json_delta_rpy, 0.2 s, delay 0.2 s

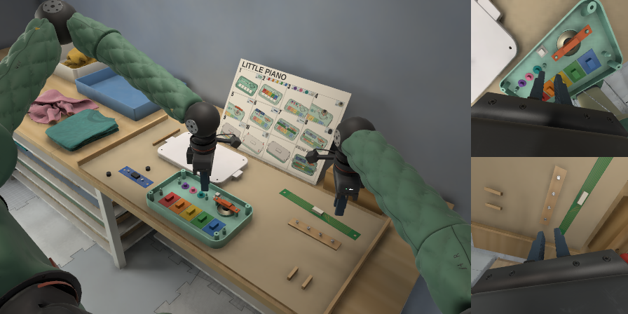R 736 -315 130, 0 0 -100, 82 58 0, 20. L 603 25 92, 0 0 -100, -77 -64 0, 20. Camera 33 -596 802, 60 54 -59, 67 -74 1

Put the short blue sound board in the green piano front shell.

{"left": {"position": {"x": -4.0, "y": 14.9, "z": -0.3}, "rotation": {"roll": 0.0, "pitch": 0.0, "yaw": 8.1}, "grip": 0.21}}
